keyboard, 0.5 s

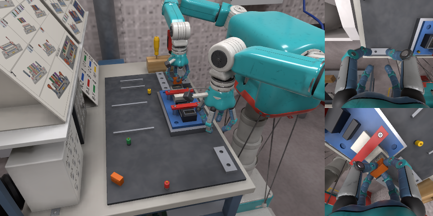R 70 514 912, -1 100 1, -20 -1 98, 11, tips 0 -11 121, 22 0 123, 0 13 122, -22 0 123. L 153 437 513, 0 100 0, -84 0 55, 45, tips 0 29 123, 29 0 123, 0 -29 123, -29 0 123. Base. Camera 636, 0 60 80, 100 -1 0

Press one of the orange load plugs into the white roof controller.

R> f3 k4 j1 x10 L> x1
